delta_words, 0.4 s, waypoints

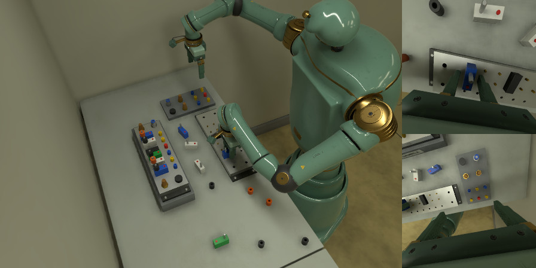R -69 887 1148, 0 100 0, -39 0 92, 110. L 55 1064 833, 0 100 0, -38 0 93, 40. Camera 1920, -4 75 66, 100 5 0

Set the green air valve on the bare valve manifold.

R right 0 L up 4 tipaway 0
